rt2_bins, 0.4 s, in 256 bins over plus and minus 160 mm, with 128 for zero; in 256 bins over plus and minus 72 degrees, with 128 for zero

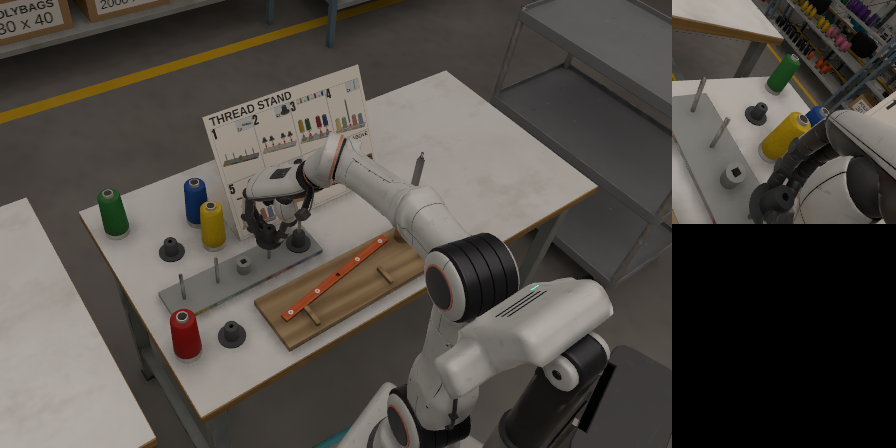R 550 -167 868, 1 0 -100, 99 17 1, 22, tips 21 42 177, 34 86 178, 9 84 179, -14 61 80, -31 59 72. Base. Camera -16 523 1890, 34 -58 -74, -81 -58 8

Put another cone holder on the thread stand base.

0 127 128 92 128 128 128 243 129 131 127 127 126 128 128 127 128 128 128 128 128 128 128 128 128 128
